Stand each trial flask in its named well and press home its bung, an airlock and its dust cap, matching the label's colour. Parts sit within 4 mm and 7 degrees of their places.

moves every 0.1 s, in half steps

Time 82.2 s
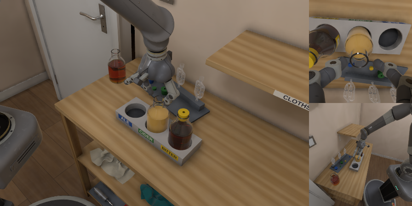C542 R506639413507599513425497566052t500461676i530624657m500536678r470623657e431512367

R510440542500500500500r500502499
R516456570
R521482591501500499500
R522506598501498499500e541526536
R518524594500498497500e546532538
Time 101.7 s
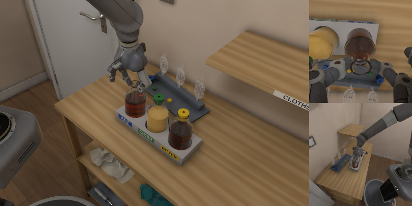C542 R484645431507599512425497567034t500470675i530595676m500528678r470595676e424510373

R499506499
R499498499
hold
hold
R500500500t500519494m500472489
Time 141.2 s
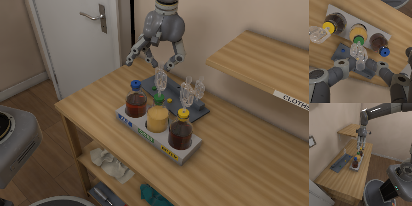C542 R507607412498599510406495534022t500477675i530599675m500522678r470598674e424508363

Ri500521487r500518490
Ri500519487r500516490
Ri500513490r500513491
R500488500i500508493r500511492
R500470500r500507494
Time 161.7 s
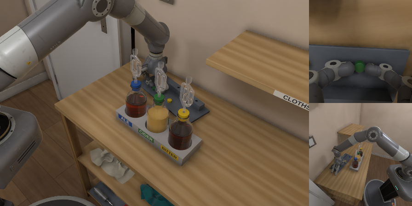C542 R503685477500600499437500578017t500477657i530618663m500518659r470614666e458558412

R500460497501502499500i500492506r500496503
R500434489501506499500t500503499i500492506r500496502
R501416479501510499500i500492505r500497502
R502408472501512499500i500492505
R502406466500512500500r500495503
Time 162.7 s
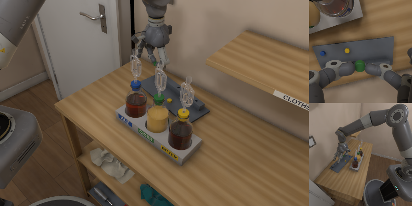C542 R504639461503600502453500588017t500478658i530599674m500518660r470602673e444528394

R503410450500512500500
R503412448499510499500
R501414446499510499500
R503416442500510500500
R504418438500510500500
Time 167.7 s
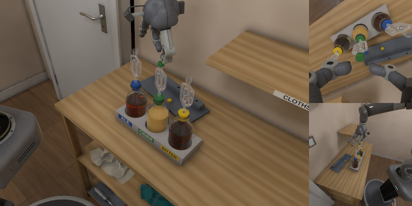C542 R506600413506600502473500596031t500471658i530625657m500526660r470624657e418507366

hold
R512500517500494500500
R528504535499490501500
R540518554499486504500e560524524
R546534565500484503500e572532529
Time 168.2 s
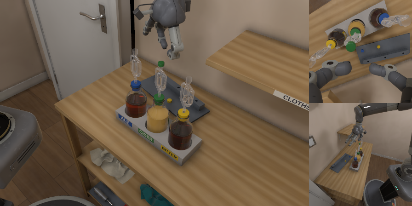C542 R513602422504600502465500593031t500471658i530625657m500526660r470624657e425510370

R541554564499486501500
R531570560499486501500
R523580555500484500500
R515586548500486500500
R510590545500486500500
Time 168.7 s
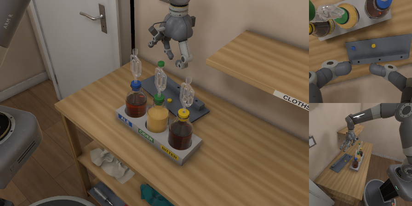C542 R519620436502600500453501589031t500471658i530625657m500526660r470624657e442521380

R507592545500486500500
R504592542501488501500
R504592540503490500500
R502592538501490499500
R501592537500490500500
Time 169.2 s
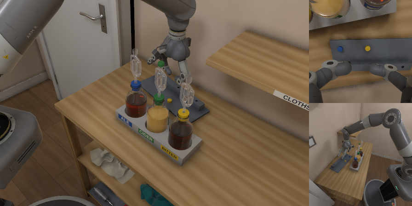C542 R521648448500600500443500582031t500471658i530625657m500526660r470624657e453533389

R500594535500492500500
R501596531500492500500
R499592527501492499500
R498586520501494499500
R500566511501496499500
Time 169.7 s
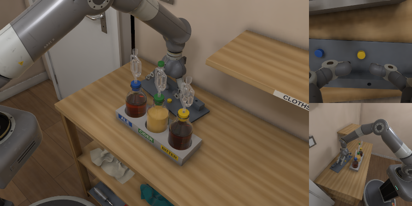C542 R521673455500600499438500578031t500471658i530625657m500526660r470624657e461548398

R500544506
R499520501
hold
hold
R500500500
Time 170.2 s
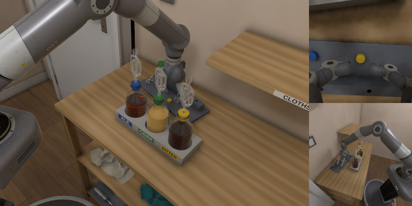C542 R521677456500600500438500578031t500471658i530625657m500526660r470624657e462551399

hold
R500508500
R499520499
R499528499
R499526501
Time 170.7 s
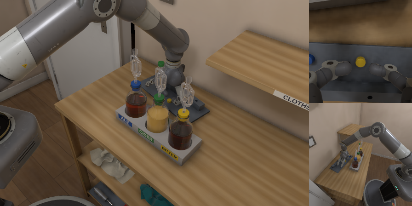C542 R521682456500600500438500578031t500471658i530625657m500526660r470624657e463553400

R499524501
R500522500
R500518500
hold
R500502500m500500501
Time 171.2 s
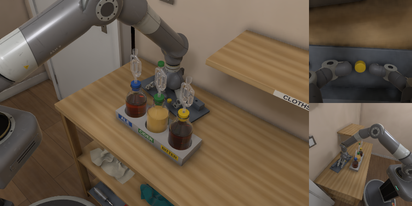C542 R520685456500600500438500578031t500472658i530625657m500526659r470624657e464556401

hold
hold
Rt500505500m500496500
hold
Rm500496500
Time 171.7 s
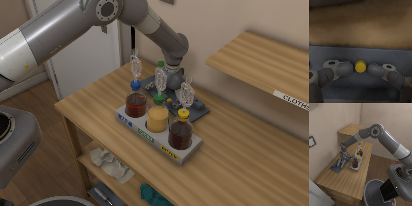C542 R521685456501600500438500578025t500475658i530625657m500523659r470624657e465556401

Rt500503500m500496500
Rm500496500
Rt500503500m500496500
Rt500503500m500496500
Rt500499500m500500501
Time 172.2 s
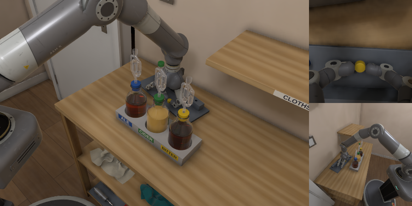C542 R521685456501600500438500578018t500477658i530625657m500519660r470624657e465556401

Rt500500499i500498502m500497499r500497502
Rt500501499i500493506m500496498r500493506
R499490499t500502499r500492506
R500468497t500503499i500492507m500496498r500492506
R501440493500506500500i500492506m500496499r500492506
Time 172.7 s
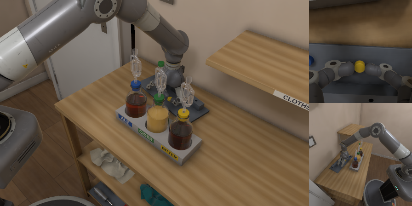C542 R521681455500600500438500578017t500477657i530617664m500518659r470615664e464554400

R501418482500512500500t500503499i500492506r500492505
R502402472501514499500t500503499i500493505r500492505
R502396466501516499500i500493505m500495498r500492505
R502396463501516499500i500495503r500494504
R503398459499516499500t500503499r500494504
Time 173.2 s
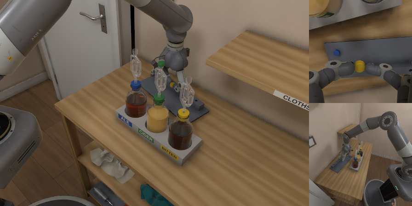C542 R521654447503600502450500586017t500477657i530606671m500518660r470605671e455537392

R503398456499514499500r500494504
R504400455500514500500i500497501r500494504
R503402450500516500500
R504402449500516500500i500496502r500497501
R504404446499514499500i500495503r500499500
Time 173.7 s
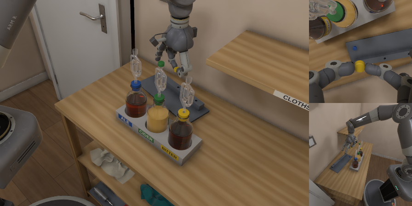C542 R522626434505600502462500593017t500478657i530602673m500518660r470597675e444523381

R506406442499512499500
R505410436500512500500
R508416430500512500500
R508424422500512500500
R509432415500510500500
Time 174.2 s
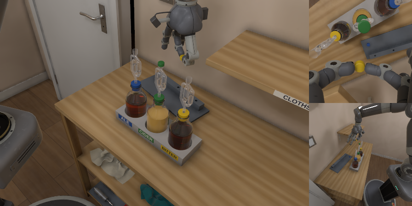C542 R524603415506600502473500596017t500478657i530599675m500518660r470598675e434514372

R510454408499510499500
R510486405499508499500
R508514419500506500500
R506530448500504500500
R505528474
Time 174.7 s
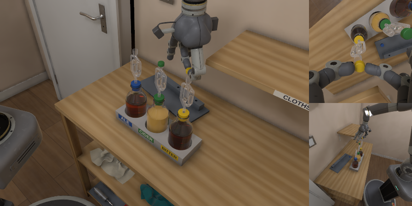C542 R526603395507600502478500598017t500478657i530598675m500518660r470598675e430511365

R501514493
hold
R500500500
hold
hold
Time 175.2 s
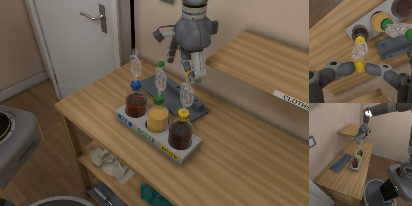C542 R526604394507600502479500598017t500478657i530598675m500518660r470598675e430511365

hold
R499506499
R500512500
R500514500
R500512500
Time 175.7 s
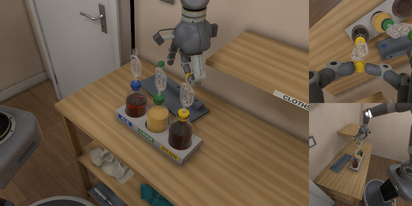C542 R527607394507600502479500598017t500478657i530598675m500518660r470598675e431511365

hold
R500502500
hold
hold
R500504500
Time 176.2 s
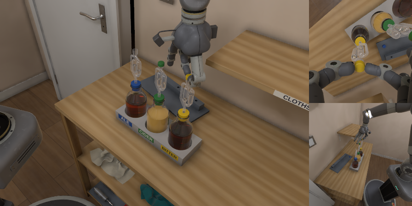C542 R527607394507600502479500598017t500478657i530598675m500518660r470598675e431511365

R500508500
R500512500
R500510500
R500506500
hold
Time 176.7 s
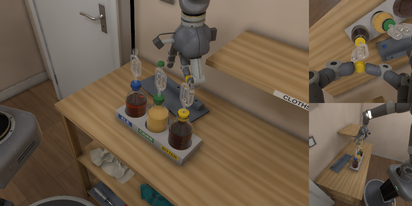C542 R527609394507600502479500598016t500478657i530598675m500517659r470598675e431512365

R500504500
hold
Rt500502500m500496499
Rt500501500m500499500
Rt500499500m500501500
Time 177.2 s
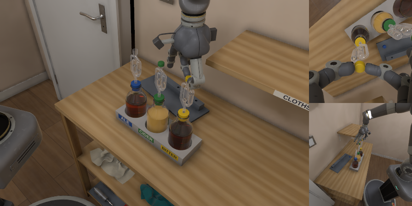C542 R527609394507600502479500598017t500478657i530598675m500518659r470598675e431512365

Rt500498500m500502500
Rt500496500m500503500
Rt500495500m500504500
Rt500495500i500513492m500506500r500513493
Rt500497500i500519488r500519489
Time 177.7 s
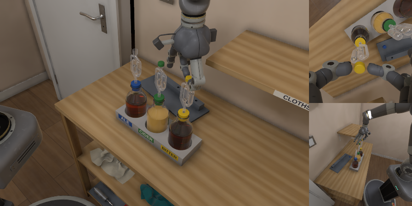C542 R527610394507600502479500598026t500473657i530600674m500523659r470600674e431512365

Rt500499501i500520487m500503501r500519488
Ri500514489r500514490
R500496500i500508493r500509492
R500480500i500505495r500506494
R500462500i500504497
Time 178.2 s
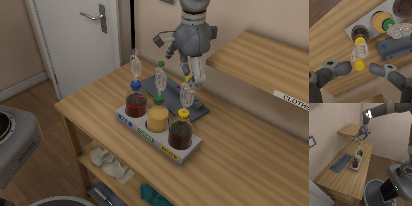C542 R527607394507600502478500598031t500472658i530623658m500526660r470622659e431512365

R497456500r500503498
R497462500
R500476500
hold
hold
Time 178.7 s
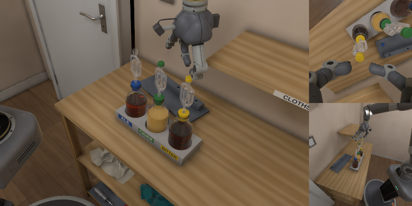C542 R526600394507600502478500598031t500472658i530625657m500526660r470625657e429511365

R500500500500502500500
R500500500
hold
R499500504
R496492521500498500500
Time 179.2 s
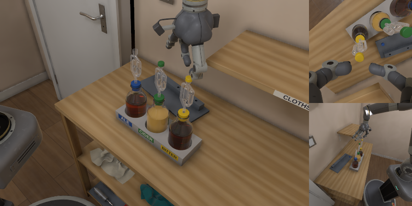C542 R526600394507600502479500598031t500472658i530625657m500526660r470625657e429511365

R493484543
R485470565500498500500
R478460581499496501500
R475452587499494501500
R473452590500494500500
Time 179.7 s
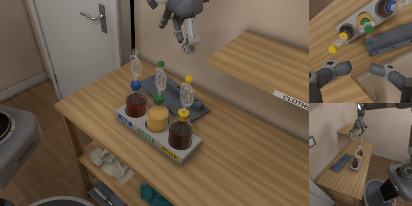C542 R522591412507600501476500597031t500472658i530625657m500526660r470625657e429511369

R471458591500492500500e506506520
R471476591500492503500
R486522575500490503500
R503568558500490503500
R517594535500488503500
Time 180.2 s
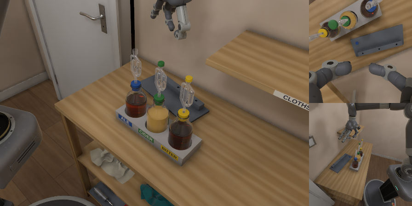C542 R517592434505600501468501595031t500472658i530625657m500526660r470625657e433515376

R525602518500488500500
R527604506500488500500
R528602502501488501500
R530604498501486501500
R530604495500486500500
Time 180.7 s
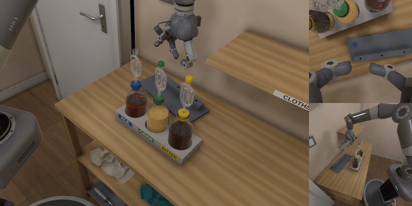C542 R525623437503600501456501590030t500472658i530625657m500526660r470625657e445523381

R530602495500486500500
R530602495500486500500
R529604492501486501500
R528604494501488501500
R528602494500488500500
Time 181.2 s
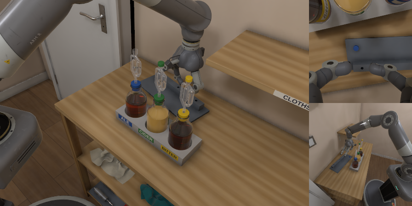C542 R532652436500600501445500583030t500472658i530625657m500526660r470625657e458536385

R525602494500488500500
R524598492500490500500
R520592494500490500500
R514572497500492500500
R507548498
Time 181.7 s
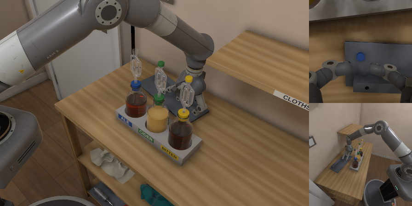C542 R538675435499600500438500578030t500472658i530625657m500526660r470625657e469552388

R501522499500498497500
R499508499
hold
hold
R499512501
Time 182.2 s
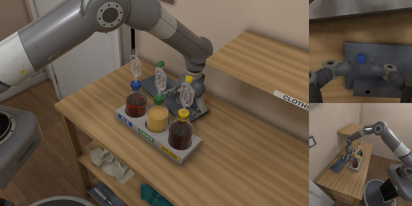C542 R538677434500600500437500578030t500472658i530625657m500526660r470625657e470553388

R497524503
R499528501
R500524500
R499522499
R499520501
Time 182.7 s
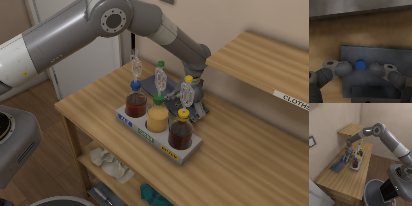C542 R537684435500600500437500578030t500472658i530625657m500526660r470625657e471557389

R500512500
R500504500
Rm500501500
hold
Rt500504500m500496500
